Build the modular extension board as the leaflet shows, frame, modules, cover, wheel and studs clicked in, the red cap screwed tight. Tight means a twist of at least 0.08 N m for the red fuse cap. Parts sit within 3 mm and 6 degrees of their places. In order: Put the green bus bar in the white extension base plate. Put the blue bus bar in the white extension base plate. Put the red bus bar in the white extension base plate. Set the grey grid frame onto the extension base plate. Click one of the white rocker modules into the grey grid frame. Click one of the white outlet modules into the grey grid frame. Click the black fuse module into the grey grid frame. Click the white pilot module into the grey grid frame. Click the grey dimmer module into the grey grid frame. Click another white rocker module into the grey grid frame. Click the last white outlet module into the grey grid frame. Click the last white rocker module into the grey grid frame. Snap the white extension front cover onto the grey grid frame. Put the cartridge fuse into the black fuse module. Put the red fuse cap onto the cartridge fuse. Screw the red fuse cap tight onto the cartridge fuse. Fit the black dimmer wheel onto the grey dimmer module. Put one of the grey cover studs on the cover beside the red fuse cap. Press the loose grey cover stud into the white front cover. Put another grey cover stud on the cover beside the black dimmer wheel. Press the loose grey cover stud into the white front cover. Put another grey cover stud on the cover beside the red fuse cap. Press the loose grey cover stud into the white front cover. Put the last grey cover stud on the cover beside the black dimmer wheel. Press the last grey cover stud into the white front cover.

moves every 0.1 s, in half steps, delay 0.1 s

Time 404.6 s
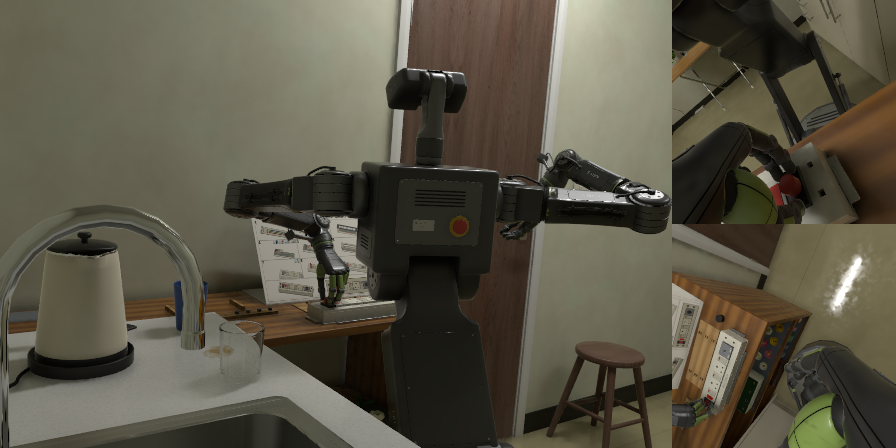C508 R621552703407534488527588539096t515488623i521606624m504606625r487607622l472604602e684536629 L502619708499600500434499575026t516474624i524433625m506433625r490460562l478460556e443549679

L499498496502398500500r500500502
L497498496502398498500r500500502l500500502
L497498494502400498500r500500502l500500502e458484426
L499498494502410498500
L502498498504424499500
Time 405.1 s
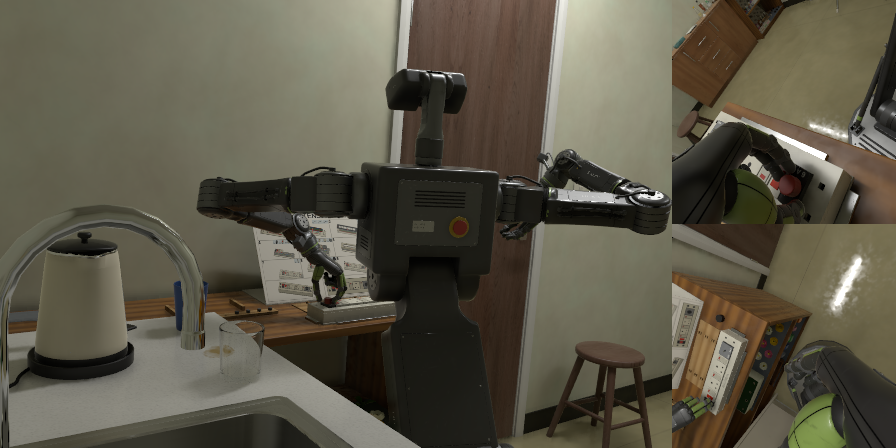C508 R621552703407534488527588540096t515488623i521606624m504606625r487607622l472604602e684536629 L501619707499600500400499491026t515474625i524432625m506433625r490460566l478460558e429547660

L502498498502432500500l501500501
L502498498502434498500e489514465
L502498498502434498500e491536461
L500498498502454498500
L498498500500480500500
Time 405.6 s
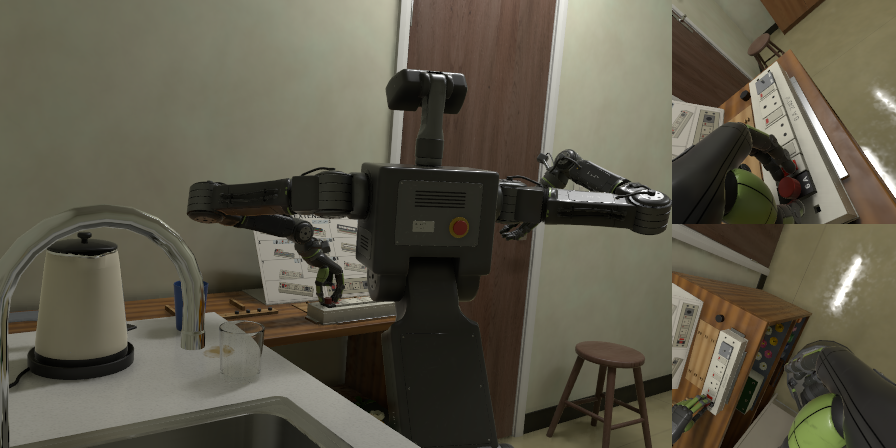C508 R621552703407534488527588539096t515488623i521606624m504606625r487607622l472604602e684537629 L502619707500600501424500436026t515474625i524432625m506433625r490460566l479460559e425549649

hold
L500500500500500500500
hold
Lt500496500i500503500m500503500
Lt500494500i500510500m500510500
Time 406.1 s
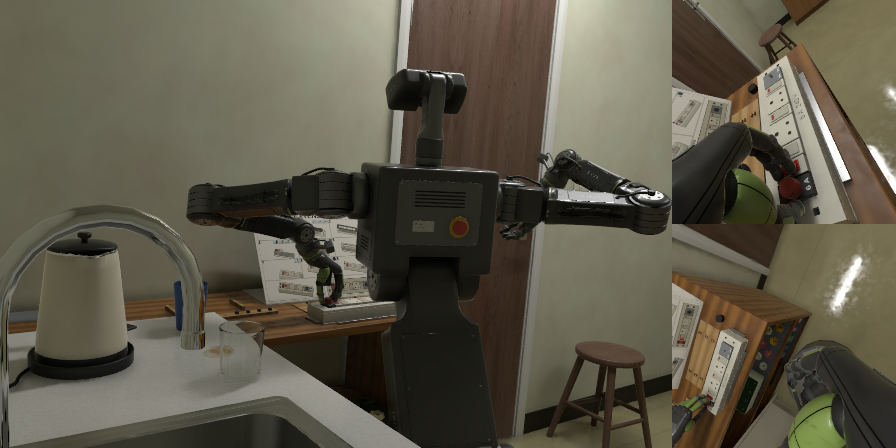C508 R621552703407534488527588539096t515488623i521606624m504606625r487607622l472604602e684537629 L502619707500600500426500432026t515474625i524432625m506433625r490460566l479460559e425550648

hold
Lt500495500i500505500m500505500
Lt500498499i499500500m500501499
L498498498t501491497i499503499m500504498r500500499l500500499
Lt501485495i498506498m499507497r500500497l500500497
L498498498500500498500t501485495i499508497m499508496
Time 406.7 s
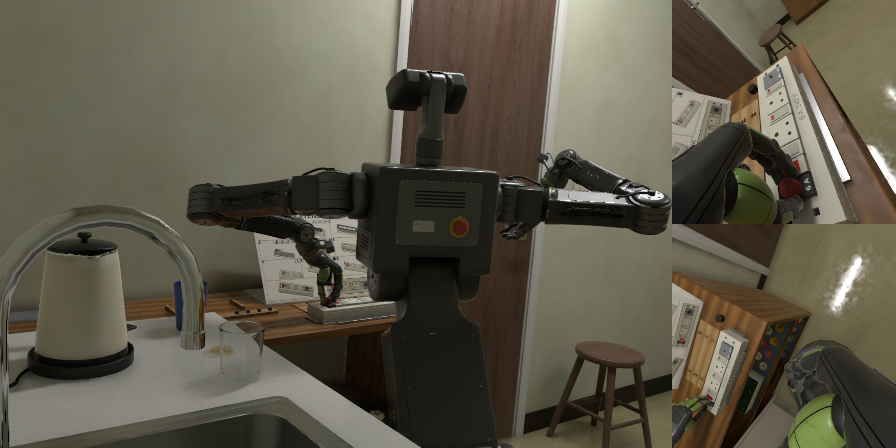C508 R621552703407534488527588539096t515488623i521606624m504606625r487607622l472604602e684537629 L502619707500600500426500432015t515469624i524439626m507438626r490460566l479460559e425550648

Lt500489497i499506498m499507497r500500497
Lt500490497r500500497l501500498
Lm500506498l501499498
Lr500500497l500499498
Lr500500497l500500498
hold
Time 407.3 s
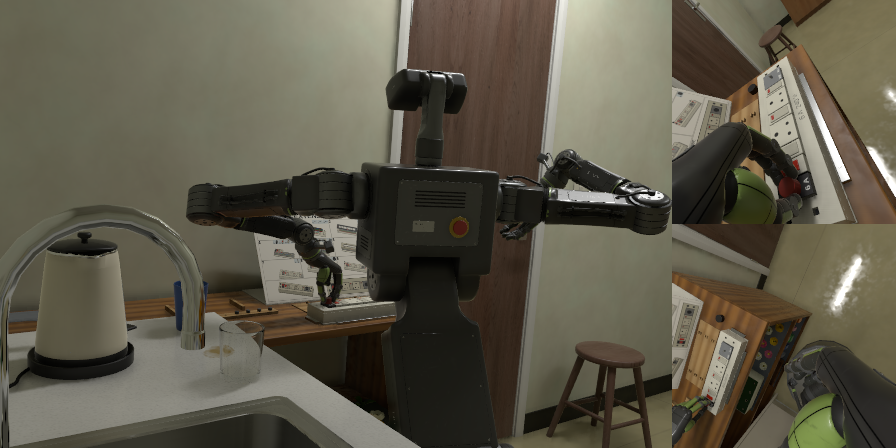C508 R621552703407534488527588540096t515488623i521606624m504606625r487607622l472604602e684537629 L502619707500600500426500432013t515468624i524440625m506439625r490460561l479460555e425550648

Lr500499497l500500498
hold
hold
L500498498500510500500r499499499l500499499
L500500498500534502500
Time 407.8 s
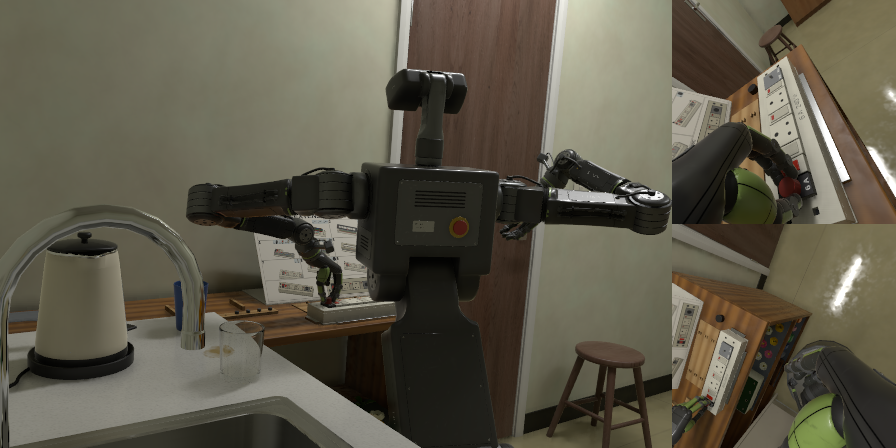C508 R621552703407534488527588540096t515488623i521606624m504606625r487607622l472604602e684537629 L502619707500600500426500432013t515468624i524440625m506439625r490459557l479460552e425550648

L498502498500560502500
L498504498498580500500t499490497r500498499l500499499
L498504500498592500500m500507497
L498504500500596498500t500488497i499507498m500508497
L498504500500598498500t500485495m500508496
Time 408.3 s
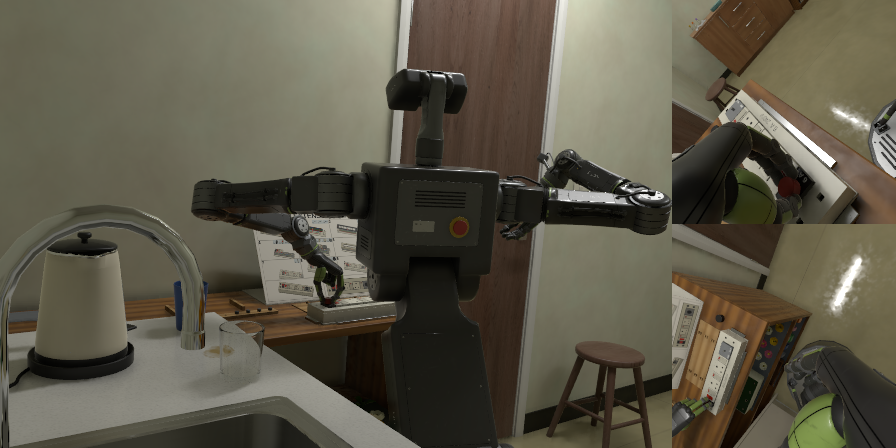C508 R621552702407534488527588540096t515488623i521606624m504606625r487607622l472604602e684536629 L502619707499600500402499482013t515468624i524440625m506439625r490457556l478458551e427548656

L500504500500598500500
L500504500500596500500m500508497
L500504500500592500500
L500504498500586502500
L500504498500566502500
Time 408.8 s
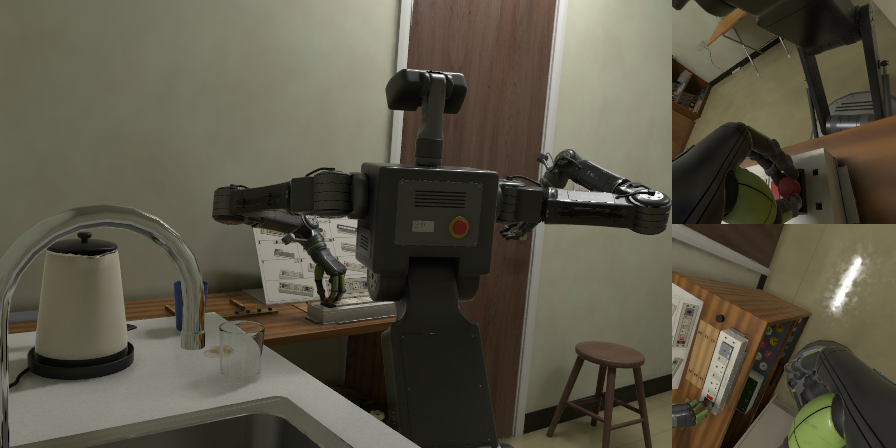C508 R621552703407534488527588539096t515488623i521606624m504606625r487607622l472604602e684537629 L502619707501600501423501564012t515468624i524441625m506439625r490457556l478458551e438552673

L500504498500534502500
hold
hold
L498502498500502502500t500482494i498508497m500509496
L498504498500514502500t502471488i497514494m499514493l501501501
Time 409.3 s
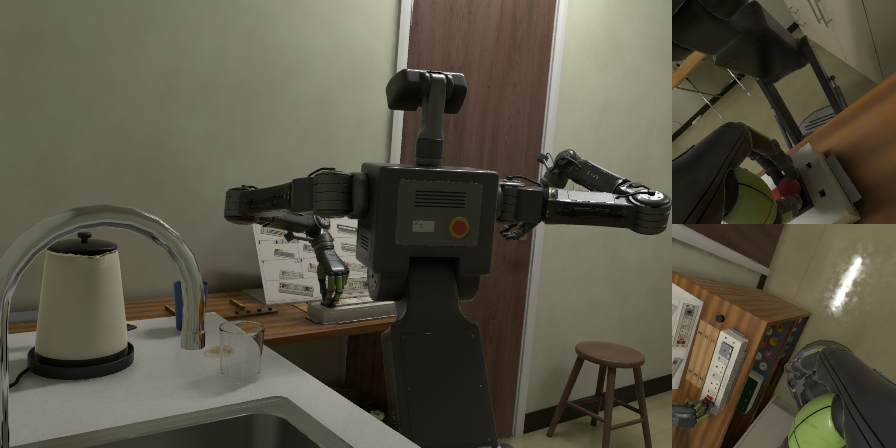C508 R621552703407534488527588539096t515488623i521606624m504606625r487607622l472604602e684537629 L502619707501600501446500584012t515468624i524441625m506440625r490457556l478458551e443553678

L500504498500528502500t503466484i497516493m499517492
L500504498500536500500t503465484i497516493
L500504498500538500500m500517492
L500502498500538502500l500499499
L498502498500538502500m499518491
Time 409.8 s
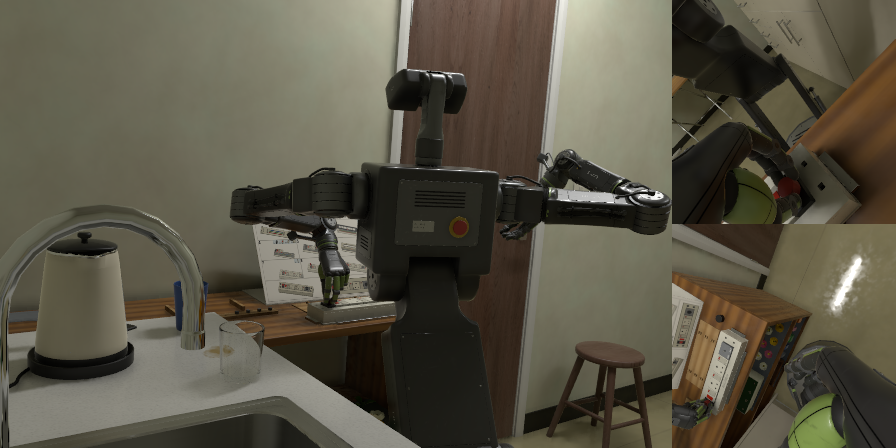C508 R621552703407534488527588539096t515488623i521606624m504606625r487607622l472604602e684537629 L502620707501600500468500595011t515467624i525442624m506440625r490457556l478459552e447553682

L498504498500538502500
L498504498502538502500
L498504498502538502500
L498504498500536502500
L498504498500528502500t504465483
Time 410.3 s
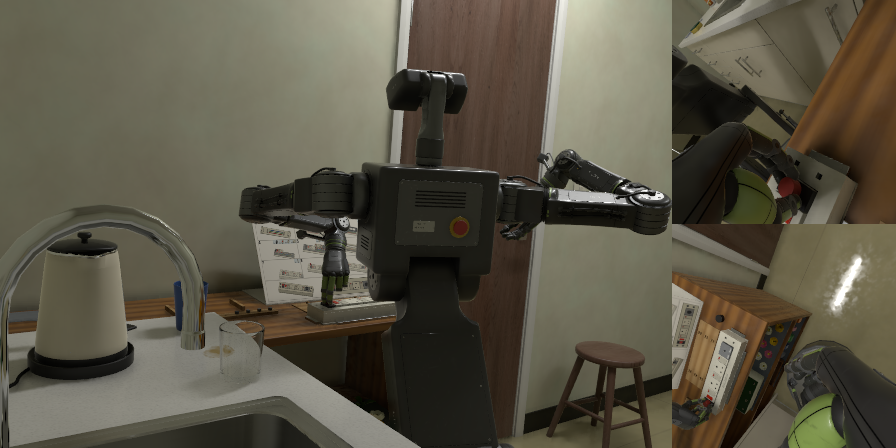C508 R621552703407534488527588539096t515488623i521606624m504606625r487607622l472604602e684536629 L502620707501600500502500600011t515467624i525442624m509439625r490457556l478458551e452553687

L498502498500520502500
L498504498502516502500
L498504498502514500500
L496504499502512500500
L496504499500512502500
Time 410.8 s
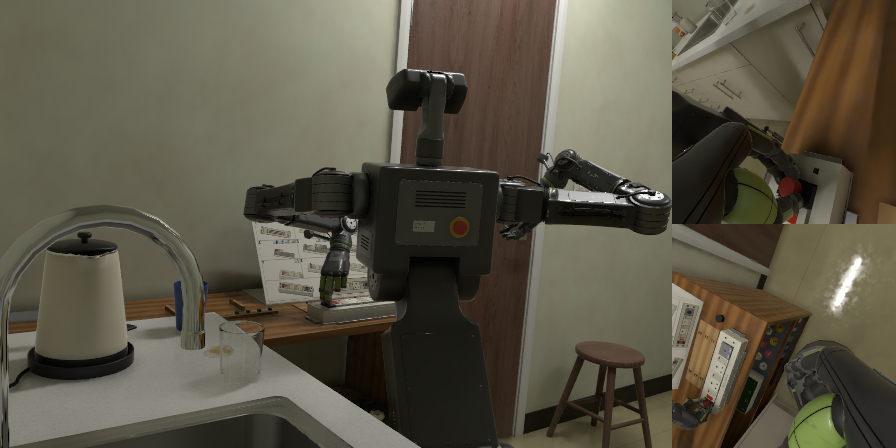C508 R621552703407534488527588539096t515488623i521606624m504606625r487607622l472604602e684536629 L502620707501600500521500598011t517467624i525442624m509440625r490457556l478458551e455553689

L498502498500514502500
L498502498502514502500
L498504498502512502500
L498498498500496500500
hold
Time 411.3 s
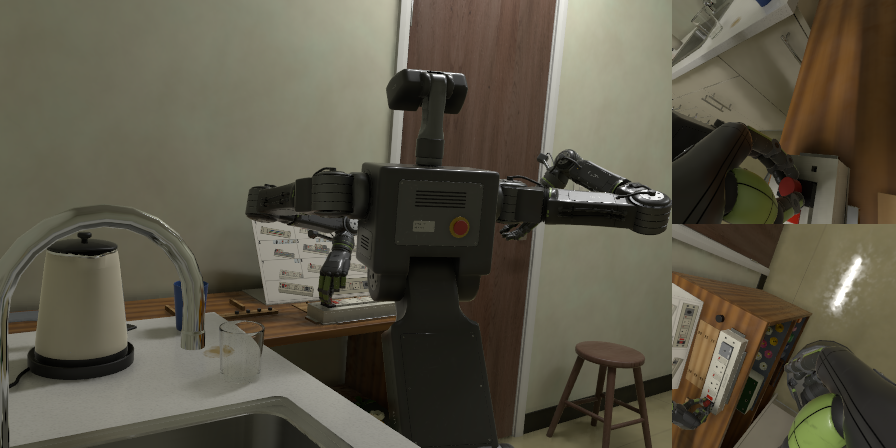C508 R621552703407534488527588539096t515488623i521606624m504606625r487607622l472604602e684536629 L502620707501600500532500595011t518467624i525442625m509440625r490457556l478458551e456552690

hold
hold
hold
L498500498500504500500
L498502498500510500500
L498502498500516500500t499465483i496515494
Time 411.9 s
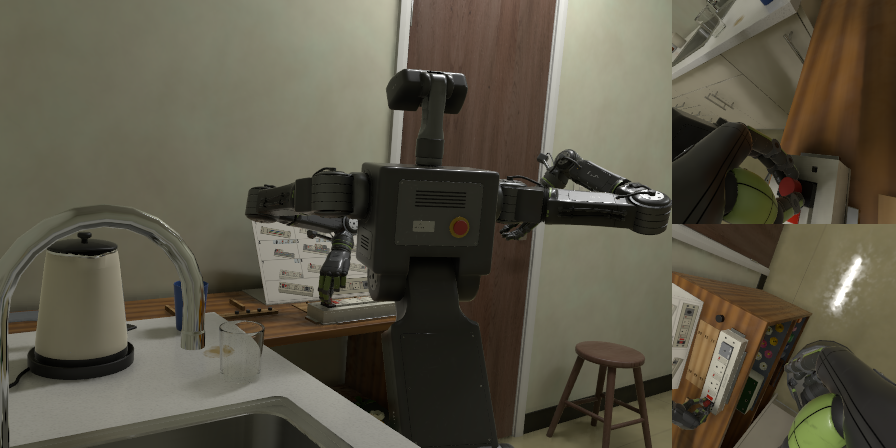C508 R621552703407534488527588539096t515488623i521606624m504606625r487607622l472604602e684536629 L502619707501600499530500595011t518467624i525442625m509440625r490457556l478458551e455553689

L498504498502520500500
L498504498502518500500
L498502498500514500500
L498502498500510500500
L498500498500496500500
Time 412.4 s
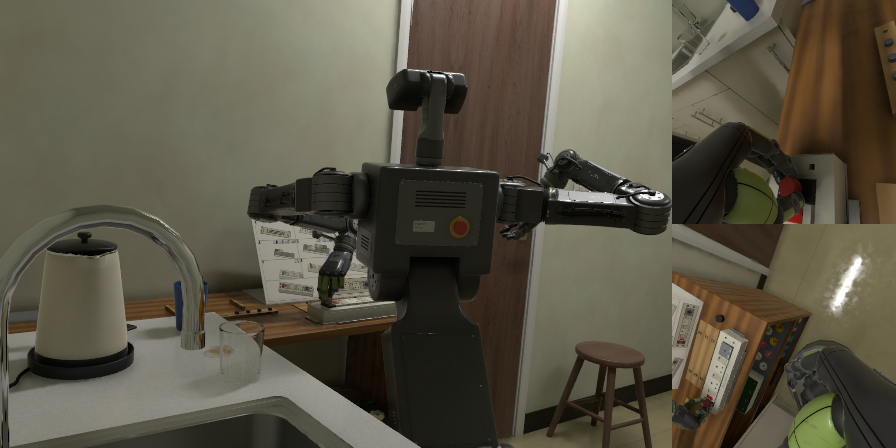C508 R621552703407534488527588539096t515488623i521606624m504606625r487607622l472604602e684536629 L502620707502600499543500590012t519467624i524441625m509440625r490457556l478458551e457552690

hold
hold
L498500498502500500500t498465483
hold
L498500498500504500500
